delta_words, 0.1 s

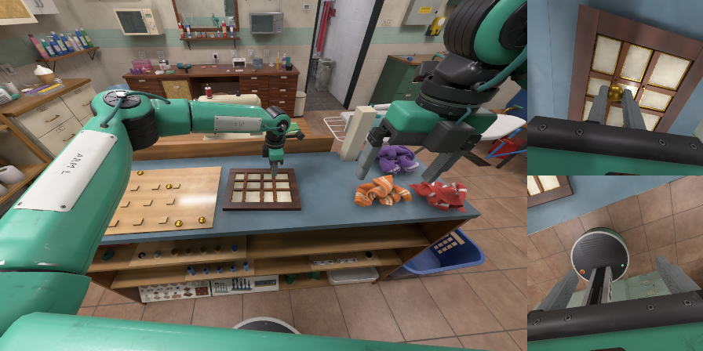R 238 216 232, 0 100 0, 100 0 -6, 110. L 39 461 512, 0 100 -1, 8 -1 -100, 21. Base. Camera 531, 0 69 72, 100 0 0

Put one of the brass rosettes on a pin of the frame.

R right 0 L right 2 down 1 tipaway 0 close 21 B500500500
